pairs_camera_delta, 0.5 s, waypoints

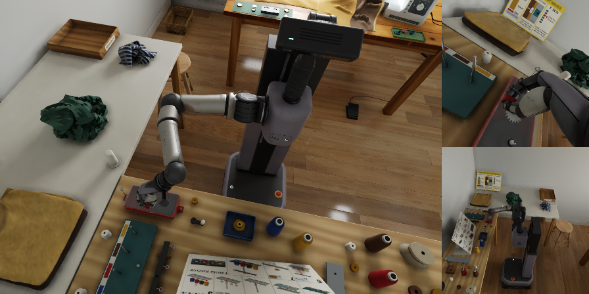R -263 206 918, -14 79 59, -96 -25 11, 8, tips 12 27 104, 20 48 105, 6 49 105, -8 36 47. Base. Camera 1728, 6 -55 -83

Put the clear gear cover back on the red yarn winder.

position x=-1 y=+8 z=+12 rotation rx=+0.1 ry=+0.1 rz=+0.0 grip=-8 thumb thumb_x=+3 thumb_y=+17 thumb_z=-6 index index_x=-2 index_y=-7 index_z=-3 middle middle_x=-1 middle_y=-9 middle_z=-5 ring ring_x=+0 ring_y=-1 ring_z=+1 | base forward=+0 left=+0 turn_left=+0.0
